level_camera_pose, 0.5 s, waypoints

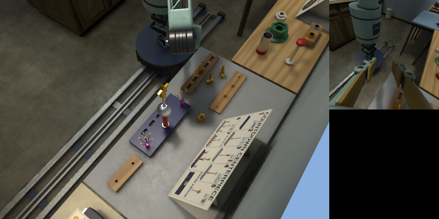R 74 857 881, 12 62 78, 99 -1 -14, 52. Base. Camera 1077, -3 87 48, 100 4 0
R519714470512562578599499486052 B500500500

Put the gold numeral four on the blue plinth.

R537716476466559573591500542052
